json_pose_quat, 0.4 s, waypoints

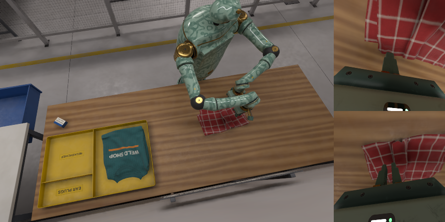R 540 -124 110, 1 1 -100, -28 -96 -1, 13. L 426 -41 53, 0 -1 -100, -36 -93 1, 0. Base. Camera 621 -756 1137, -35 24 -91, 61 79 -3
{"right": {"position": [0.540, -0.124, 0.110], "rotation": [0.007, -0.990, 0.142, -0.006], "gripper": 0.013}, "left": {"position": [0.426, -0.041, 0.053], "rotation": [0.003, 0.983, -0.182, -0.001], "gripper": 0.000}, "base": [0.000, 0.000, 0.000]}

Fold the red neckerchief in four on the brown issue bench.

{"right": {"position": [0.438, -0.247, 0.092], "rotation": [0.004, -0.985, 0.171, 0.000], "gripper": 0.009}, "left": {"position": [0.423, -0.039, 0.049]}}
